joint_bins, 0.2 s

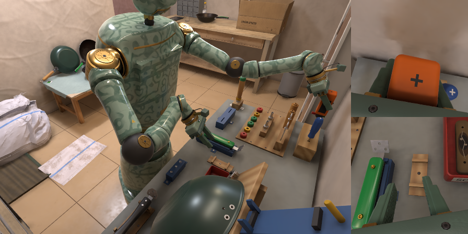R joints 73 27 -101 130 47 -108 -56, 428 -36 105, 66 18 -72, 28 -96 1, 40. L joints 80 -4 39 46 134 82 -50, 788 336 226, 64 -1 -77, -1 -100 0, 42. Torso joints 261. Base. Camera 667 -634 700, -46 66 -60, 82 57 0

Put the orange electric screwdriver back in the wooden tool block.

128 128 128 128 128 128 128 92 128 128 128 127 128 127 128 74 128 128 128 128
